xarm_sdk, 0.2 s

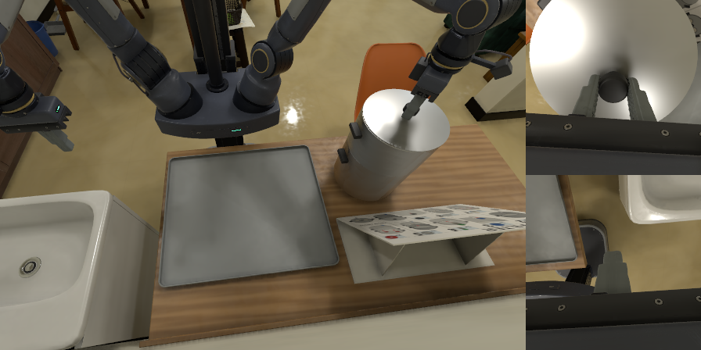R 399 -319 290, 0 0 -100, 0 -100 0, 0. L 394 495 315, 0 0 -100, 73 -68 0, 32. Base. Camera 784 89 735, -50 6 -86, 11 99 1
right.set_servo_cartesian([398.5, -318.9, 290.3, 179.9, 0.1, 0.3])
right.set_gripper_position(0)
left.set_servo_cartesian([394.1, 495.4, 315.0, -179.8, 0.1, 46.9])
left.set_gripper_position(247)
base.move(0.0, 0.0, 0.0)

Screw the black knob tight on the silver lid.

right.set_servo_cartesian([398.4, -319.0, 290.2, 180.0, 0.0, 0.3])
right.set_gripper_position(1)
left.set_servo_cartesian([394.2, 495.5, 315.1, -179.8, 0.2, 46.9])
left.set_gripper_position(324)
base.move(-0.1, 0.0, 0.0)
